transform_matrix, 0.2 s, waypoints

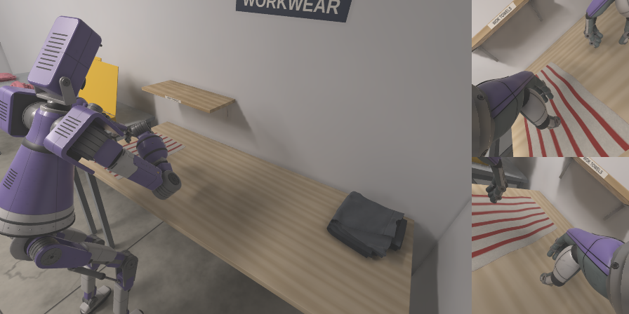R 427 -49 931, 0 0 -100, 95 32 0, 41, tips 15 19 124, 21 74 125, 4 75 125, -13 75 121. L 403 170 936, 0 0 -100, -97 25 0, 43, tips 15 -18 124, 21 -76 125, 4 -76 125, -12 -75 122. Base. Camera -313 -949 1639, 74 41 -53, 53 -85 7
right matrix: -0.321 0.947 0.001 0.427 0.947 0.321 0.002 -0.049 0.002 0.002 -1.000 0.931; gripper: 0.041; thumb: 0.015 0.019 0.124; index: 0.021 0.074 0.125; middle: 0.004 0.075 0.125; ring: -0.013 0.075 0.121
left matrix: -0.247 -0.969 -0.003 0.403 -0.969 0.247 -0.001 0.170 0.002 0.003 -1.000 0.936; gripper: 0.043; thumb: 0.015 -0.018 0.124; index: 0.021 -0.076 0.125; middle: 0.004 -0.076 0.125; ring: -0.012 -0.075 0.122
base: 0.000 0.000 0.000

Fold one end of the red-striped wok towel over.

right matrix: -0.321 0.947 0.002 0.427 0.947 0.321 0.002 -0.049 0.001 0.002 -1.000 0.931; thumb: 0.016 0.019 0.124
left matrix: -0.247 -0.969 -0.003 0.403 -0.969 0.247 -0.002 0.170 0.002 0.002 -1.000 0.936; gripper: 0.042; middle: 0.004 -0.077 0.125; ring: -0.013 -0.075 0.122
base: -0.003 0.027 -0.001
